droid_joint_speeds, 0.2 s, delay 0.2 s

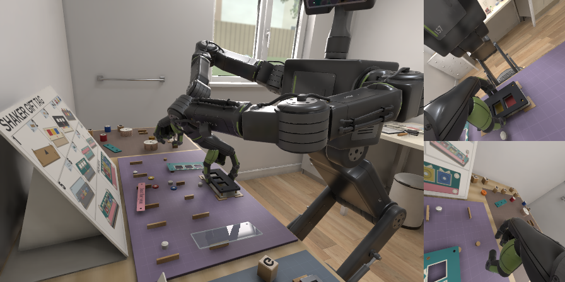R joints 113 42 -127 116 -117 82 -57, 476 -247 54, -1 0 -100, 70 -71 -1, 15, tips 17 26 106, 17 68 107, 6 43 74, -10 40 66, -22 39 59. L joints 81 7 -89 72 116 -103 -111, 390 -1 31, -1 2 -100, 100 0 -1, 55, tips 15 -11 125, 24 -81 125, 6 -81 125, -10 -43 56, -22 -42 51. Torso joints 336. Base. Camera 683 568 345, -40 -86 -31, -91 40 5

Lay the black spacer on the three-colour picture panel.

[0.00, 0.00, 0.00, 0.00, 0.00, 0.00, 0.00, 0.84, 0.000, 0.000, 0.000, 0.000, 0.000, 0.000, 0.000, 0.000, 0.000, 0.000, 0.000, 0.000, 0.000, 0.000, 0.000, -0.03, -0.01, -0.01, -0.02, -0.03, 0.02, -0.03, 0.58, 0.000, 0.000, 0.000, 0.000, 0.000, 0.000, 0.000, 0.000, 0.000, 0.000, 0.000, 0.000, 0.000, 0.000, 0.000, 0.000, 0.000, 0.000, 0.00]
